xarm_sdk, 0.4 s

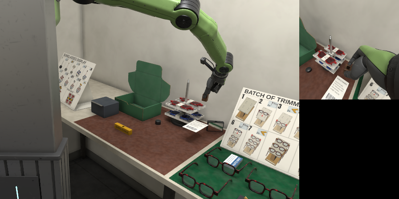R 263 -696 224, 18 29 -94, 82 -58 -3, 9, tips 15 29 124, 15 62 125, 7 45 63, -10 42 56. Base. Camera -805 -315 578, 94 -10 -34, -8 -99 7
arm.set_servo_cartesian([263.3, -696.2, 223.6, -178.4, -19.9, 54.1])
arm.set_gripper_position(83)
arm.move_thumb(15.2, 29.0, 124.2)
arm.move_index(15.3, 62.2, 125.1)
arm.move_middle(6.9, 44.5, 63.5)
arm.move_ring(-9.9, 42.1, 56.1)
base.move(0.0, 0.0, 0.0)

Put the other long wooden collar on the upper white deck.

arm.set_servo_cartesian([362.5, -686.9, 273.7, -180.7, -20.3, 52.3])
arm.set_gripper_position(0)
arm.move_thumb(17.3, 47.7, 118.4)
arm.move_index(18.4, 44.1, 118.9)
arm.move_middle(6.9, 44.6, 63.5)
arm.move_ring(-9.8, 41.3, 56.6)
